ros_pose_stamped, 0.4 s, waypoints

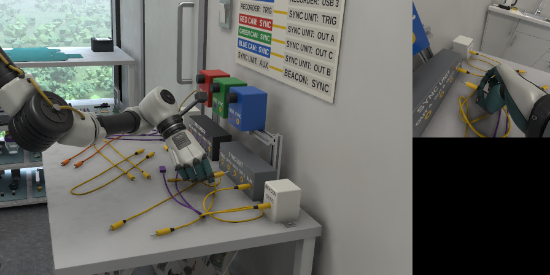R 320 -641 31, 26 -35 -90, -75 -67 4, 0, tips 18 38 106, 20 52 108, 7 45 63, -10 43 56, -22 42 51. Base. Camera -651 -1069 494, 87 39 -31, 42 -91 3
pose: {position: {x: 0.3198, y: -0.6414, z: 0.0313}, orientation: {x: 0.892, y: -0.394, z: 0.193, w: 0.110}}
gripper: {position: 0.0000}
thumb: {thumb_x: 0.0178, thumb_y: 0.0377, thumb_z: 0.1064}
index: {index_x: 0.0201, index_y: 0.0522, index_z: 0.1080}
middle: {middle_x: 0.0067, middle_y: 0.0449, middle_z: 0.0627}
ring: {ring_x: -0.0102, ring_y: 0.0426, ring_z: 0.0558}
little: {little_x: -0.0220, little_y: 0.0417, little_z: 0.0509}
base: {forward: 0.0000, left: 0.0000, turn_left: 0.000}

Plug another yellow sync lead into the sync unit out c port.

pose: {position: {x: 0.3268, y: -0.6645, z: 0.0039}, orientation: {x: 0.889, y: -0.400, z: 0.195, w: 0.112}}
thumb: {thumb_x: 0.0193, thumb_y: 0.0508, thumb_z: 0.0984}
index: {index_x: 0.0223, index_y: 0.0399, index_z: 0.1000}
ring: {ring_x: -0.0097, ring_y: 0.0414, ring_z: 0.0568}
little: {little_x: -0.0213, little_y: 0.0410, little_z: 0.0511}
base: {forward: -0.0003, left: -0.0003, turn_left: 0.000}
